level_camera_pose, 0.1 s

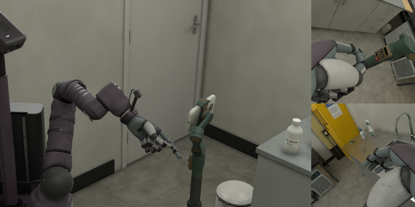R -560 691 1219, 87 49 -7, -11 6 -99, 114, tips 15 -24 137, 21 109 141, 4 109 141, -13 110 136, -28 111 118. L 46 830 1408, 33 42 -85, -73 -46 -51, 0, tips 35 -89 106, 30 -118 140, 5 -32 67, -9 -29 61, -21 -30 56. Camera 2157, 2 42 91, 100 -4 0
R360673555587549493489506401114t500500500i500500500m500500500r500500500l500500500 L511708602533542415427454449000t500500500i500500500m500500500r500500500l500500500

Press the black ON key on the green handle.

L512708602533542416427454449000
